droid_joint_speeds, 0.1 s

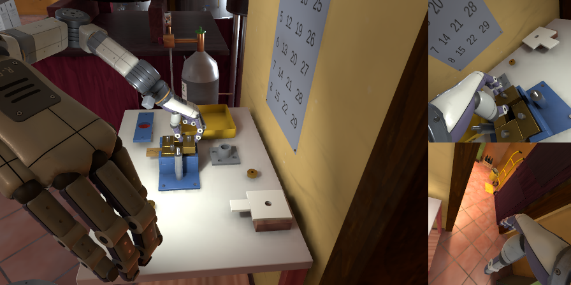R joints 97 13 -57 78 55 -106 52, 624 -35 399, 0 0 -100, 100 0 0, 96, tips 15 -12 123, 21 106 124, 4 106 125, -13 107 122, -28 104 102. L joints 83 100 -96 120 47 -54 64, 439 517 103, 6 4 -100, -88 -47 -7, 29, tips 15 -24 124, 24 -68 125, 6 -69 125, -10 -41 57, -21 -40 52. Torso joints 638. Base. Camera 785 -161 598, -30 77 -56, 92 38 3

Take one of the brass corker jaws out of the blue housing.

[0.00, 0.01, 0.00, 0.01, 0.00, 0.00, 0.00, 0.00, 0.000, 0.000, 0.000, 0.000, 0.000, 0.000, 0.000, 0.000, 0.000, 0.000, 0.000, 0.000, 0.000, 0.000, 0.000, 0.09, -0.08, 0.24, -0.06, 0.27, -0.24, -0.20, 0.85, 0.000, 0.000, 0.000, 0.000, 0.000, 0.000, 0.000, 0.000, 0.000, 0.000, 0.000, 0.000, 0.000, 0.000, 0.000, 0.000, 0.000, 0.000, 0.00]
